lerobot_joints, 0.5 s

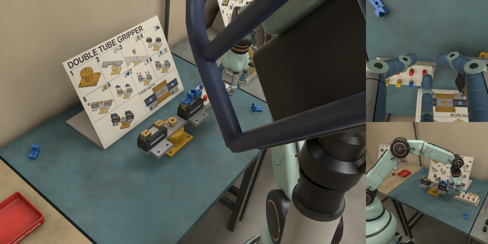R joints 48 38 77 7 62 -117, 380 -435 134, -1 2 -100, 42 91 2, 36, tips 0 -26 147, 22 13 146, -22 13 147. Torso joints 273. Base. Camera -33 484 889, 39 -61 -69, -79 -60 8
{"j1.pos": 48.4, "j2.pos": 37.7, "j3.pos": 77.0, "j4.pos": 7.3, "j5.pos": 61.6, "j6.pos": -116.9, "grip.pos": 25, "thumb_x.pos": 0.0, "thumb_y.pos": -25.9, "thumb_z.pos": 146.9, "index_x.pos": 22.2, "index_y.pos": 12.7, "index_z.pos": 146.3, "middle_x.pos": -22.4, "middle_y.pos": 13.5, "middle_z.pos": 146.7, "t1.pos": 273.3, "forward.pos": 0.0, "left.pos": 0.0, "turn_left.pos": 0.0}

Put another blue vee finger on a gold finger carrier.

{"j1.pos": 58.0, "j2.pos": 48.0, "j3.pos": 69.1, "j4.pos": 7.9, "j5.pos": 59.6, "j6.pos": -102.2, "grip.pos": 25, "thumb_x.pos": 0.0, "thumb_y.pos": -25.9, "thumb_z.pos": 147.0, "index_x.pos": 21.9, "index_y.pos": 12.3, "index_z.pos": 146.2, "middle_x.pos": -21.7, "middle_y.pos": 13.3, "middle_z.pos": 145.9, "t1.pos": 273.3, "forward.pos": -0.1, "left.pos": -0.1, "turn_left.pos": 0.0}
